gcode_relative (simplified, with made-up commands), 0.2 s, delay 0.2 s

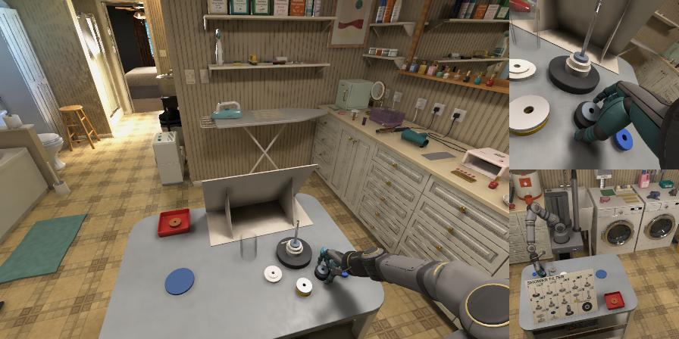R 431 -179 877, 6 34 -94, 99 -16 0, 40, tips 12 3 104, 12 76 105, 5 37 62. Base. Camera 27 138 1537, 84 -19 -51, -22 -98 0

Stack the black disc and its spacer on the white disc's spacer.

G91 G1 X0.0 Y0.0 Z0.0 A0.0 B0.0 C0.0 S26.6
M100 (thumb) 0.0 9.9 0.0
M100 (index) 0.0 -9.3 0.0
